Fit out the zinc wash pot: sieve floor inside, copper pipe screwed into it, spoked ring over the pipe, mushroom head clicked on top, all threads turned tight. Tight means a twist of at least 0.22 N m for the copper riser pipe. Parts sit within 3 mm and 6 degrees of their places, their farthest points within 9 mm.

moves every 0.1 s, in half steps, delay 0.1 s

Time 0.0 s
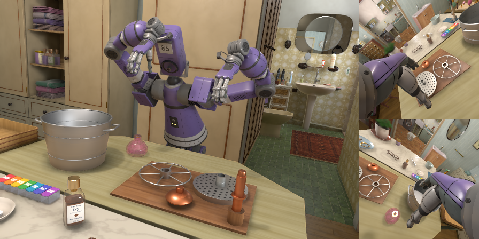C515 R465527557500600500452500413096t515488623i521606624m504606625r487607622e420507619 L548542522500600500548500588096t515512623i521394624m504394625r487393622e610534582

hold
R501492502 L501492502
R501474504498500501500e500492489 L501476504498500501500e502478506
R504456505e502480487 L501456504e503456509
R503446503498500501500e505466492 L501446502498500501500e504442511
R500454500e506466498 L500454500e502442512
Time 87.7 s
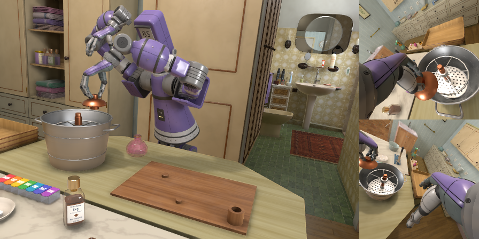C515 R411514590500600500419500441096t515488623i521606624m504606625r487607622e384499654 L423548514500600500596500529018t515470624i522438625m504436625r488442622e520523521

L419510555e429484514
L433518544
L454528529500500500500
L475530517
L488526507
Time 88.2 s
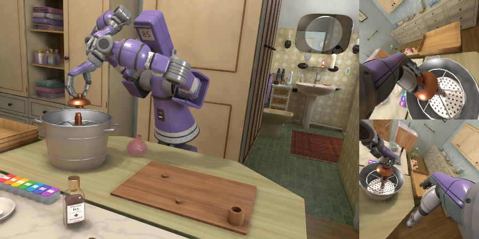C515 R411514590500600500419500441096t515488623i521606624m504606625r487607622e384499654 L406553525500600500596500528018t515470624i522438625m504436625r488442622e503521524

L497516502
hold
hold
hold
L500502500
L501506502
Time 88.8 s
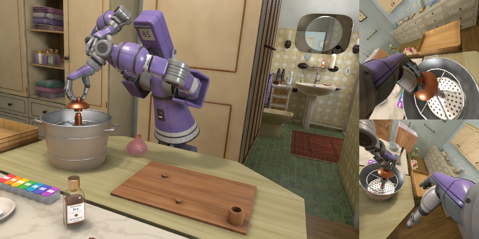C515 R411514590500600500419500441096t515488623i521606624m504606625r487607622e384499654 L405556526500600500596500528018t515470624i522438625m504436625r488442622e502523524

L501510502
L500510500
L500510500
L500510500
L499510503
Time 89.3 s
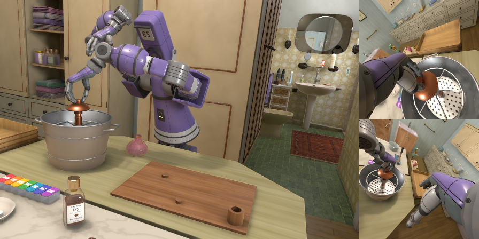C515 R411514590500600500419500441096t515488623i521606624m504606625r487607622e384499654 L405558526500600500596500528018t515470624i522438625m504436625r488442622e502524523

L499510503
L500508500
L500500500
hold
hold
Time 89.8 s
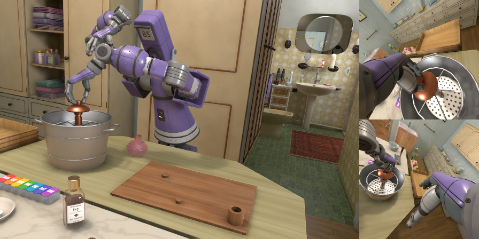C515 R411514590500600500419500441096t515488623i521606624m504606625r487607622e384499654 L405559526500600500596500528018t515470624i522438625m504436625r488442622e502524523

Lt503483495
hold
hold
Lt502482494i499512496m501507497
L499504498t503477492i498515495m501508497
L499510498t503476492
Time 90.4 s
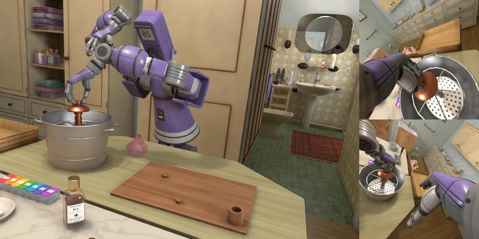C515 R411514590500600500419500441096t515488623i521606624m504606625r487607622e384499654 L405559526500600500596500528018t515470624i522438625m504436625r488442622e502524523

L502516499i499516494m500509496r500501499
L502520499
L501524497
L501522497
L501528497
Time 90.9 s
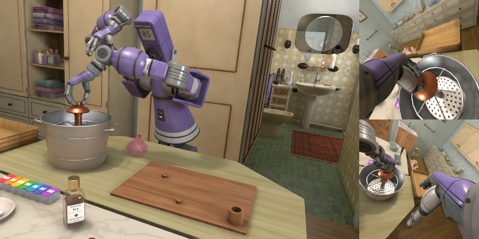C515 R411514591500600500419500441096t515488623i521606624m504606625r487607622e384499654 L405561527499600500596501528017t516470624i521439625m504437624r488443621e502525523

L501532497
L501534497t502475491i499514495m501506499
L501536495
L501536495
L501532497
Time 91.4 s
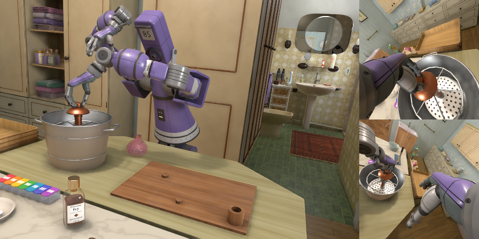C515 R411514591500600500419500441096t515488623i521606624m504606625r487607622e384499654 L405562526498600500596502528017t516470624i521439625m504437625r488443621e502526522

hold
hold
hold
L501524497
L499514498
L499506498
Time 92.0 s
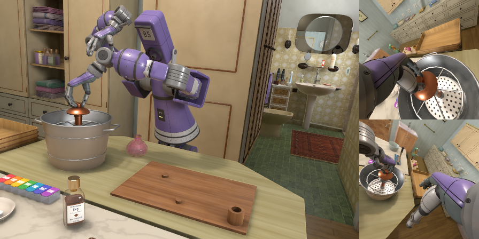C515 R411514591500600500419500441096t515488623i521606624m504606625r487607622e384499654 L405562526498600500596502528017t516470624i521438625m504436625r488443621e502527522

L500500500
L498496501
L495496503
hold
hold
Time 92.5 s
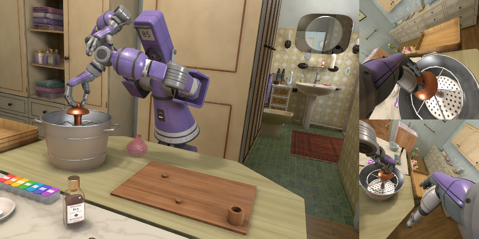C515 R411514590500600500419500441096t515488623i521606624m504606625r487607622e384499654 L404562527500600500596500528017t516470624i521438625m504436625r488443621e501526523

hold
Lt501481494i499512497m500506498
L500498500500498500500t500494498i500504499m500502499
L500498500500496500500t500501500i500499500m500499500
L500498500t500501500r500498500
L500496500499498498500t500501500i500498500m500498500r500497500
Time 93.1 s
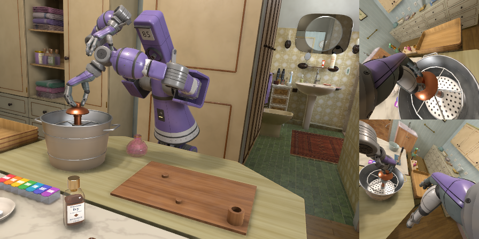C515 R411514590500600500419500441096t515488623i521606624m504606625r487607622e384499654 L404561527499600500596501529021t515472624i522437626m504435626r488443621e501526523

L500492500t500499500i500500499m500500499r500499500
L500476500t500503500i500497500m500497500r500497500
L503458501t500508500i500491500m500492500r500486500
L515436505t500510500i499489500m500491500r500487500
L529422511r500488500e520462507
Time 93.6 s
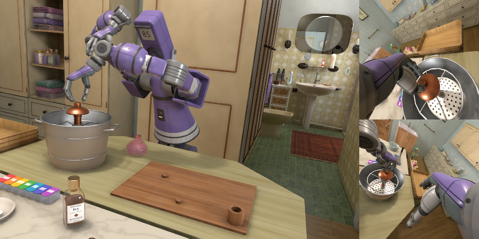C515 R411514590500600500419500441096t515488623i521606624m504606625r487607622e384499654 L405555527500600500595500530032t515477624i522430626m504429625r487434621e501523524

L545426513r500494500e534464506
L550442515i500499500e537468504
L542462512r500498500
L526470508
L512492505502500499500
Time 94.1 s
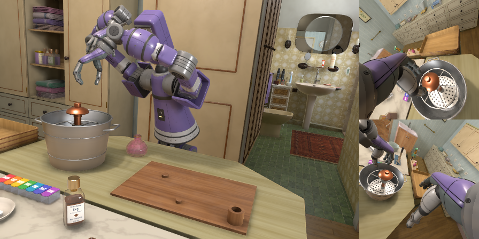C515 R411514590500600500419500441096t515488623i521606624m504606625r487607622e384498655 L415539530500600499595500530042t515482624i521425625m504425625r487425621e508515525

hold
hold
hold
hold
hold
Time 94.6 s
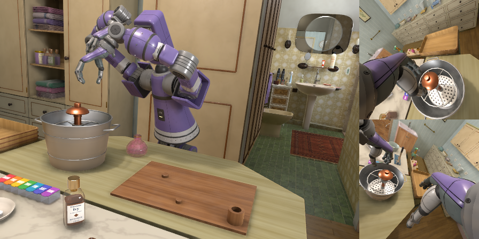C515 R411514590500600500419500441096t515488623i521606624m504606625r487607622e384498655 L416538531500600500595500530042t515482624i521425625m504425625r487424621e509515525

hold
hold
hold
hold
hold
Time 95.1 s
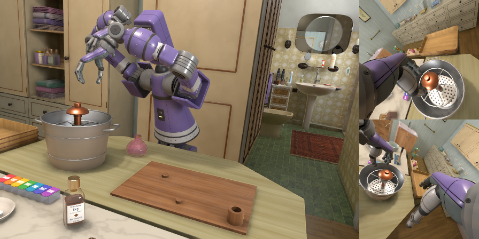C515 R411514590500600500419500441096t515488623i521606624m504606625r487607622e384498655 L416538531500600500595500530042t515482624i521425625m504425625r487424621e509515525

done
